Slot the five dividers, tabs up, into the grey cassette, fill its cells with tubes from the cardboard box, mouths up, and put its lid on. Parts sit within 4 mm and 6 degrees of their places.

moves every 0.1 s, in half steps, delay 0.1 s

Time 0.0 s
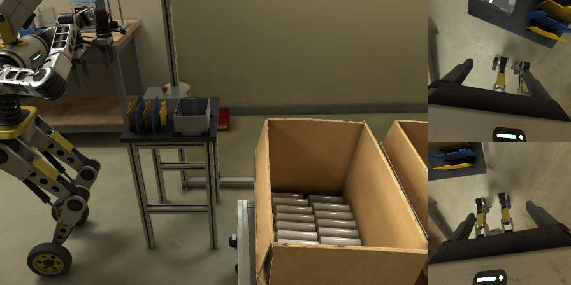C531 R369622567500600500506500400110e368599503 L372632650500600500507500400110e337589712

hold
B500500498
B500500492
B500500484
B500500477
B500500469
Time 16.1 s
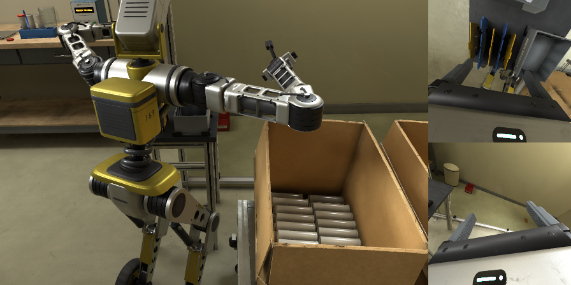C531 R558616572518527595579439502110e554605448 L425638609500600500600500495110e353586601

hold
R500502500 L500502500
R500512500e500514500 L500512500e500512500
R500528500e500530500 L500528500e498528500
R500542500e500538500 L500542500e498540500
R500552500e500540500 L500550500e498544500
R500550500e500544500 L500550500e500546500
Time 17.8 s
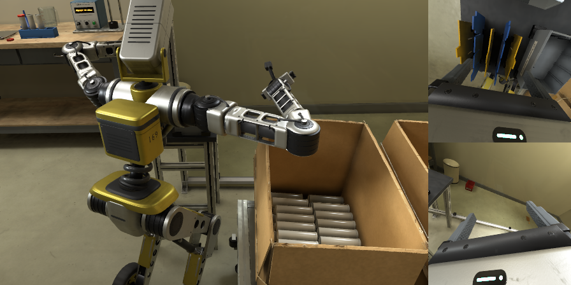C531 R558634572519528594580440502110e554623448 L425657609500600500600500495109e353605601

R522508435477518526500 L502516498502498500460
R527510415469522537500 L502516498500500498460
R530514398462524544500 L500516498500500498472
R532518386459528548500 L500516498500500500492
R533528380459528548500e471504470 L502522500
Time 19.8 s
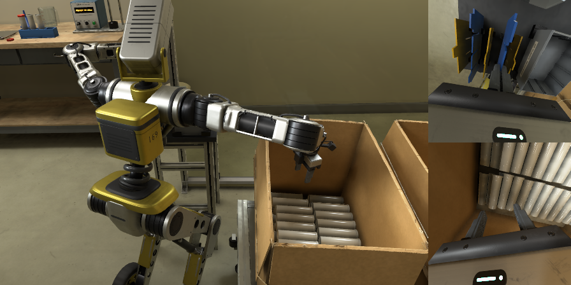C531 R575713520495598517523518404059e556623452 L426653609500600500600500496002e354603601

R489606553490550510500 L537416498
R490602545493540507500 L572446496
R493584529495524503500 L600474495
R495562515 L613496494
R499538506 L617504494
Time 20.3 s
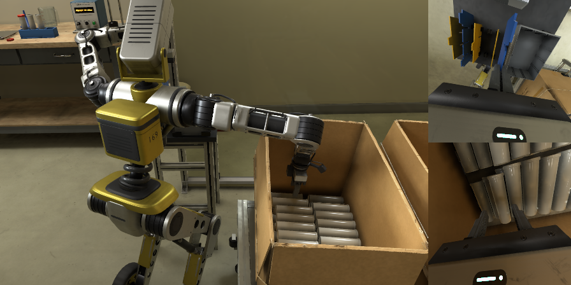C531 R572738530493599512492511401052e563633473 L446640608499600500600501496002e375592606

R500520502e503504517 L617506494e610482509
R500508502 L611508493e606486500
R500502502 L600512495e596498497
L565528499e559510500
L526540501
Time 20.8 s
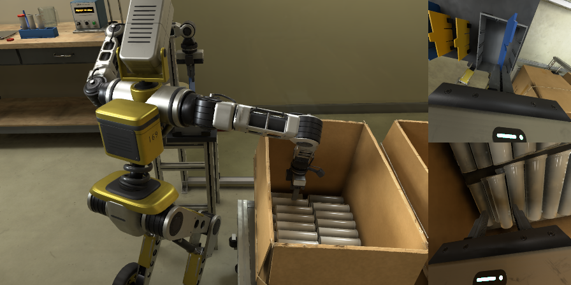C531 R572741530493599512492512401052e563634475 L472642606499600500600501495002e399590607

L506534501
L502520500
L500508500
hold
hold
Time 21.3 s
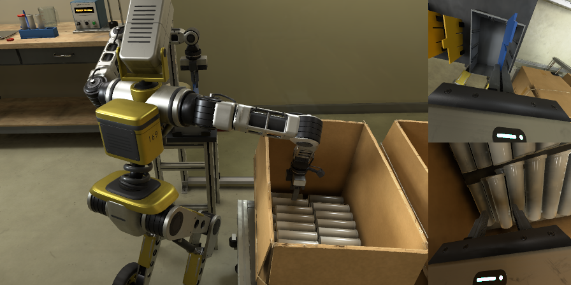C531 R572741530494599512492512401052e563634475 L474648607500600500600500496002e402593608

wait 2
L500512498
L503524496502502498500
L502534498
L500540500500500500500
L500554500
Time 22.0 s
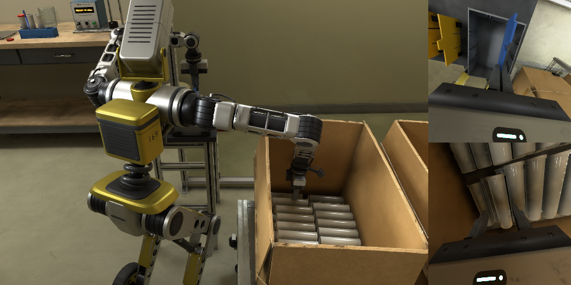C531 R572741530494599512492512401052e563634475 L474653606501600501600499495002e402595609

L500564500e505524507
L500566500e505524507
L500562498e505526507
L500548500e507522505
L500530500
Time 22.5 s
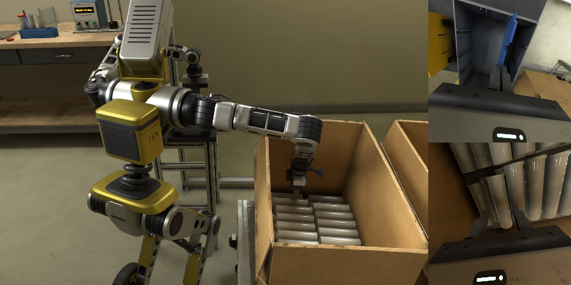C531 R572741530494599512492512401052e563634475 L474669606500600501600500495002e403602611

L500514500
L500504500500500500520
L500502500
hold
hold
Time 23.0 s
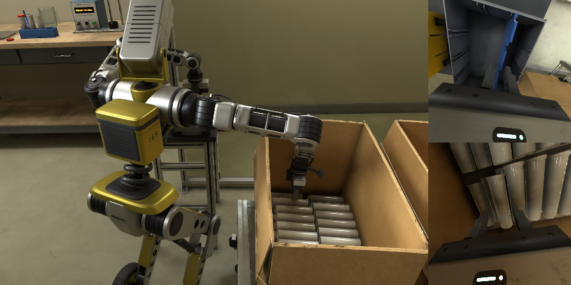C531 R572741530494599512492512401052e563634475 L474674606500600501600500495022e404604612

L500496500
L500476500
L496452501
L481432503
L459428503
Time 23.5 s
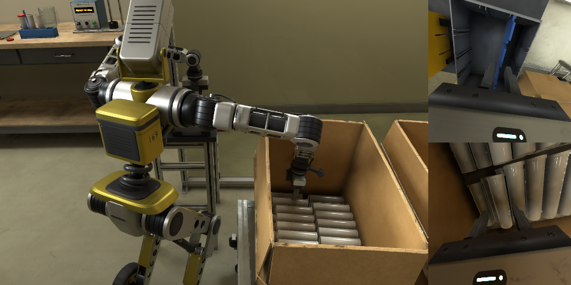C531 R572741530494599512492512401052e563634475 L473666606500600501600500495022e401600611

L422454504e419474496
L391488507
L377502509
L374504510
L377504509
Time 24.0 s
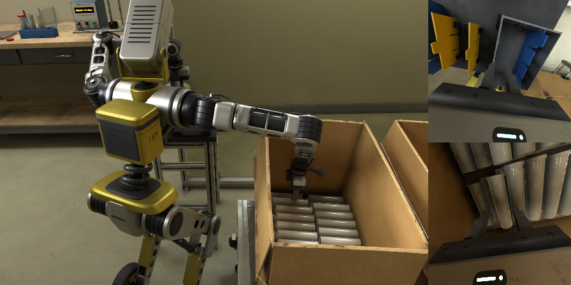C531 R572741530494599512492512401052e563634475 L447659608501600501600499495022e371599608

L377506509e379530458
L379504509e385534447
L385504508e399538441
L408504506e422536448
L432504504e448532460
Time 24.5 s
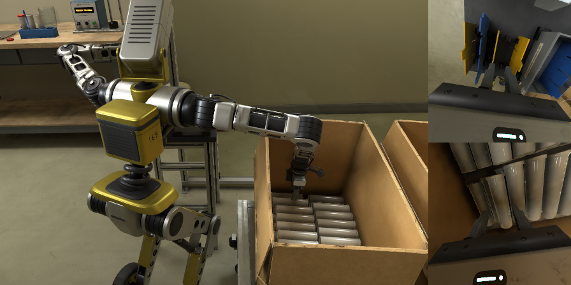C531 R572741530494599512492512401052e563634475 L418659609501600501600499495022e346607596

L459502505
L477502502
hold
hold
hold
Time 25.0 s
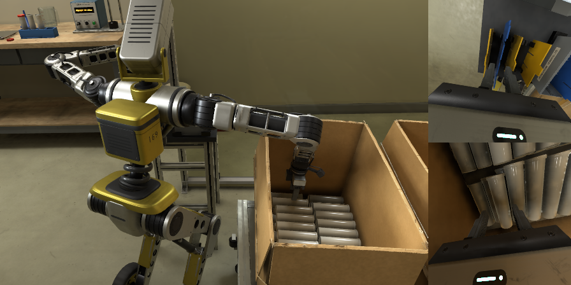C531 R572741530494599512492512401052e563634475 L407660610500600501600500495022e338613590

hold
hold
L500520500
L502540498
L502552498
L500554500500498500500
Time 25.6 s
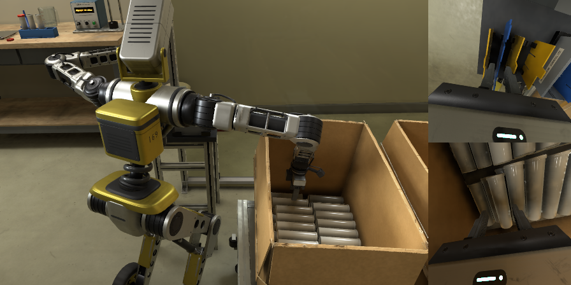C531 R572741530494599512492512401052e563634475 L407664610500600501600500495022e338614590

L500544500
L500530500500500500492
L500516500
hold
hold
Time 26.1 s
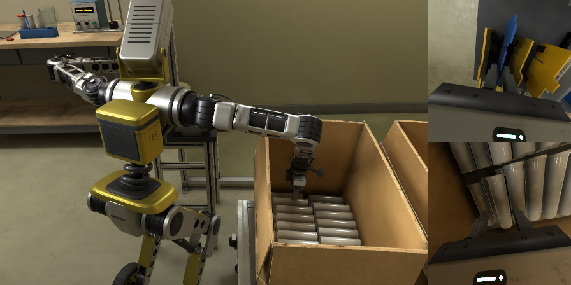C531 R572741530494599512492512401052e563634475 L407675610500600501600500496014e338616591

L500500498500500500486
hold
L500496500
L500476500
L500450502
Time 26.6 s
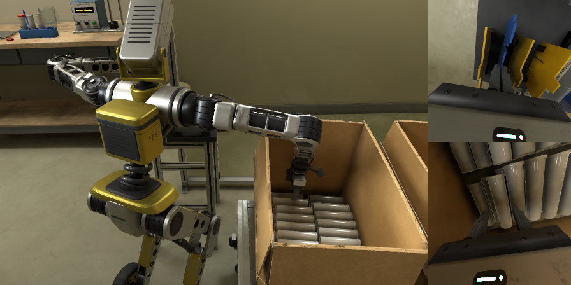C531 R572741530494599512492512401052e563634475 L407674610500600500600500496002e338616590

L502420502
L502398500
L500384500e511462504
L508386499e521450508
L549420497e548444529
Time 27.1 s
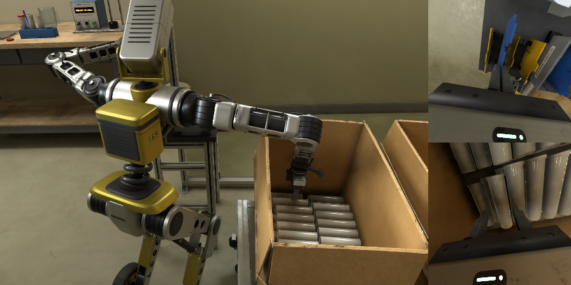C531 R572741530494599512492512401052e563634475 L407651610500600501600500496002e339610591

L592460494e577440546
L617486494e597442550
L623498493e606450543
L625504492e611460536
L625506492e615468528
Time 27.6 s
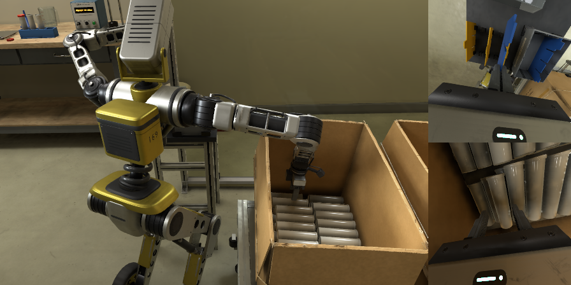C531 R572741530494599512492512401052e563634475 L431639609499600500600501496002e361594602

L621506493e614478520
L611510493e605488513
L576528495e570500508
L537542498
L512536502
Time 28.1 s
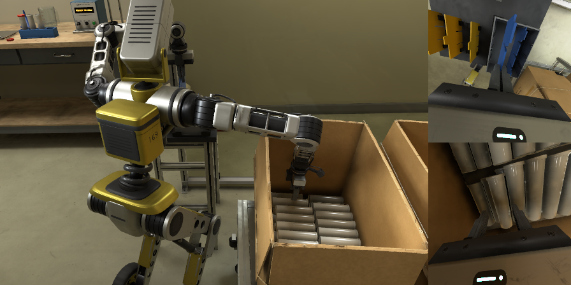C531 R572741530494599512492512401052e563634475 L462644607499600500600501496002e390590607

L504522503
L500510502
hold
hold
hold
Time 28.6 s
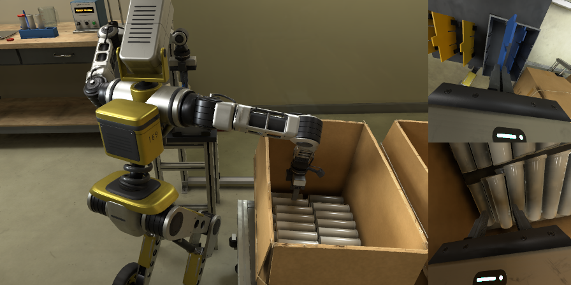C531 R572741530494599512492512401052e563634475 L462648607500600501600500496002e390591608

hold
L500512500
L502524500500502500500
L502536500
L500542498
L498554500
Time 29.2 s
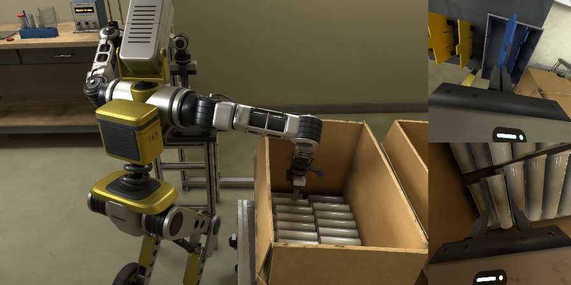C531 R572741530494599512492512401052e563634475 L463655607500600500600500495002e391595609

L500562500500500498500
L500566500e503524509
L500562500e507522507
L500546498e507516505
L500530500
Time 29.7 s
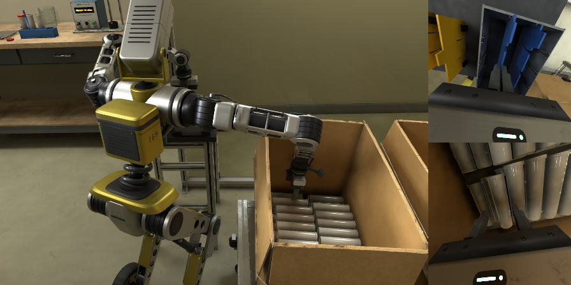C531 R572741530494599512492512401052e563634475 L463672607501600501600500495002e392601612

L500514500
L500504500500500500520
hold
hold
hold
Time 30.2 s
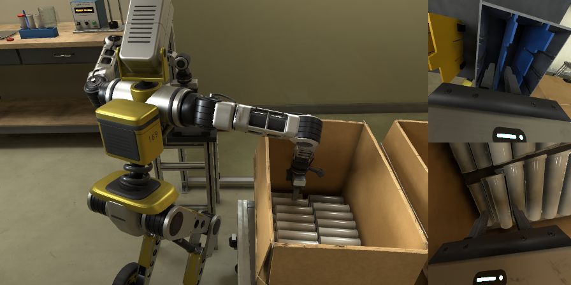C531 R572741530494599512492512401052e563634475 L462674607501600501600500495022e392602612

L500494500
L500474500
L498452502
L477434502
L451430503
L416460505
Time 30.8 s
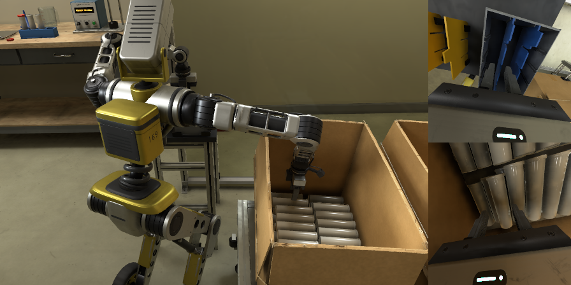C531 R572741530493599512492512401052e563634475 L461664607501600501600499495022e389598611

L395494508e396506482
L403506507500498502500
L428504506
L455504504
L475504502
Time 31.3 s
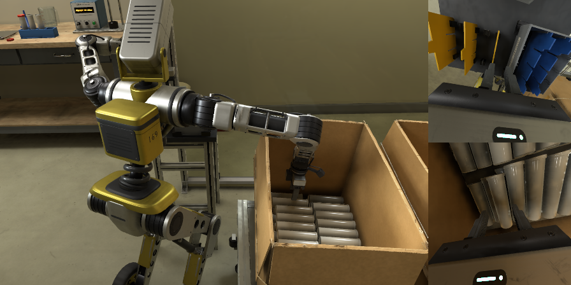C531 R572741530494599512492512401052e563634475 L437659609501600501600499496022e365599606

L490502500
hold
hold
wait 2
L502520498
L505540497
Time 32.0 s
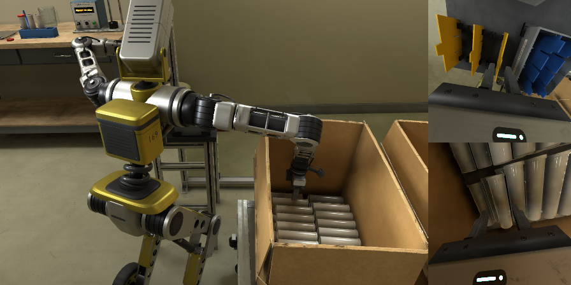C531 R572741530494599512492512401052e563634475 L434660609500600501600500496022e362601605

L502552498
L500556498
L500546500
L500530500500500500492
L500514500e502500500
